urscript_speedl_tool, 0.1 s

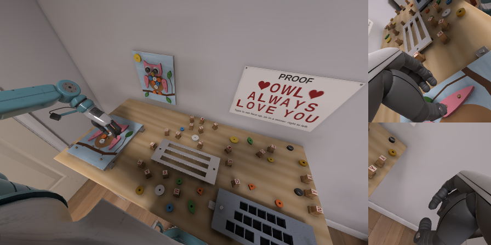R 531 354 -39, 0 100 0, 54 0 84, 9, tips 18 29 106, 18 64 108, 7 43 74. L -336 441 357, 0 100 0, -97 0 25, 32, tips 15 -23 125, 22 -70 126, 4 -70 125. Base. Head 23 46. Camera 520, 0 72 70, 100 0 0

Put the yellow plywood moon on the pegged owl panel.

speedl(in_tool([0.000, 0.000, 0.000, 0.00, 0.00, 0.00]), a=5) # right
rq_move(230) # right
set_thumb([0.000, 0.000, 0.000]) # right
set_index([0.000, 0.000, 0.000]) # right
set_middle([0.000, 0.000, 0.000]) # right
speedl(in_tool([0.000, 0.000, 0.000, 0.00, 0.00, 0.00]), a=5) # left
rq_move(166) # left
set_thumb([-0.002, 0.011, 0.000]) # left
set_index([-0.010, -0.019, 0.000]) # left
set_middle([0.000, 0.000, 0.000]) # left
set_base([0.000, 0.000, 0.00])
set_head([0.00, 0.00])
